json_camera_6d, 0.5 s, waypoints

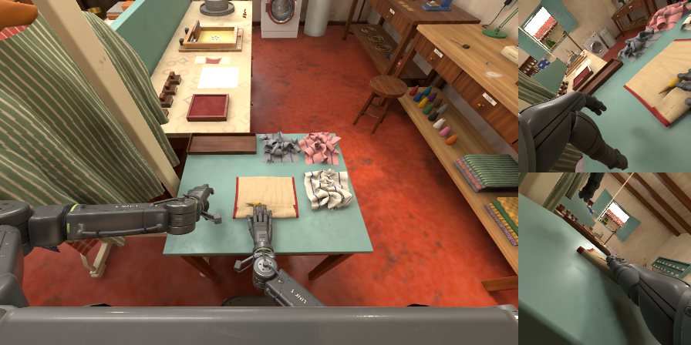R -8 207 746, -6 14 99, 0 -99 14, 24, tips 46 87 63, 22 119 84, 4 129 86, -14 122 82, -33 103 72. L -167 105 670, 0 50 86, 0 86 -50, 75, tips 13 5 105, 20 -83 105, 6 -83 105, -8 -34 56, -18 -32 50. Base. Head 0 54. Camera 1500, 0 -58 -81
{"right": {"position": [-0.008, 0.207, 0.746], "rotation": [-0.998, -0.012, -0.063, 0.003, -0.990, 0.144], "gripper": 0.024, "thumb": [0.046, 0.087, 0.063], "index": [0.022, 0.119, 0.084], "middle": [0.004, 0.129, 0.086], "ring": [-0.014, 0.122, 0.082], "little": [-0.033, 0.103, 0.072]}, "left": {"position": [-0.167, 0.105, 0.670], "rotation": [1.000, 0.003, -0.004, -0.005, 0.863, -0.505], "gripper": 0.075, "thumb": [0.013, 0.005, 0.105], "index": [0.020, -0.083, 0.105], "middle": [0.006, -0.083, 0.105], "ring": [-0.008, -0.034, 0.056], "little": [-0.018, -0.032, 0.050]}, "base": [0.000, 0.000, 0.000], "head": [0.000, 0.950]}

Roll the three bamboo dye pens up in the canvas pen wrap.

{"right": {"position": [-0.007, 0.208, 0.745], "rotation": [-0.998, -0.012, -0.062, 0.002, -0.989, 0.147], "gripper": 0.023, "thumb": [0.046, 0.087, 0.063], "index": [0.022, 0.120, 0.081], "middle": [0.004, 0.128, 0.086], "ring": [-0.015, 0.121, 0.083], "little": [-0.033, 0.103, 0.071]}, "left": {"position": [-0.167, 0.105, 0.670], "rotation": [1.000, 0.003, -0.003, -0.005, 0.863, -0.505], "gripper": 0.075, "thumb": [0.013, 0.004, 0.105], "index": [0.020, -0.083, 0.105], "middle": [0.006, -0.084, 0.105], "ring": [-0.008, -0.034, 0.056], "little": [-0.018, -0.033, 0.050]}, "base": [0.000, 0.000, 0.000], "head": [0.002, 0.950]}
